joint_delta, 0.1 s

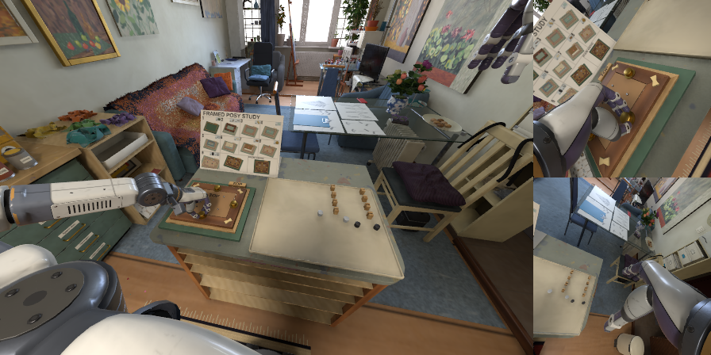R joints 125 30 -80 74 -94 98 -137, 592 -161 543, 0 0 -100, 100 0 0, 96, tips 15 -12 123, 21 106 124, 4 106 125, -13 107 122, -28 104 102. L joints 71 101 -98 122 67 -30 18, 401 429 61, 0 1 -100, -97 23 0, 16, tips 15 -28 124, 24 -59 125, 6 -59 125, -10 -42 56, -22 -41 51. Torso joints 720. Base. Head 25 41. Camera 127 35 599, 68 32 -66, 42 -91 0

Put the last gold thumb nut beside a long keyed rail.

R502500498500502500501500 L456494545450766515143485t500487496i498507497m500508496r500500500l500500500 B500500500
